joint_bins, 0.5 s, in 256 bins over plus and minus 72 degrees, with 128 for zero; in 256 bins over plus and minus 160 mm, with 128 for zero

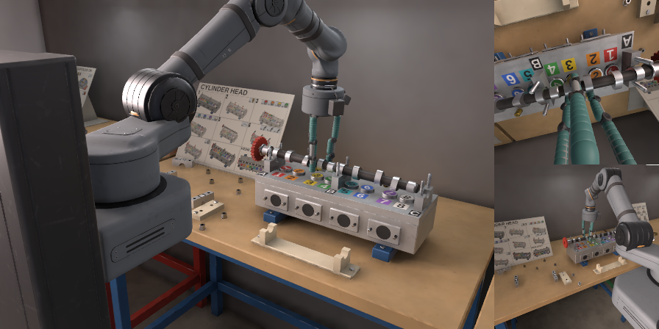R joints -20 33 48 75 -17 68 118, 648 -43 972, 0 2 -100, -50 86 2, 38. Torso joints 821. Base. Camera -318 -538 1359, 75 56 -34, 60 -80 0

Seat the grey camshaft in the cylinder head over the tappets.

130 128 129 126 128 129 126 40 128 128 128 128
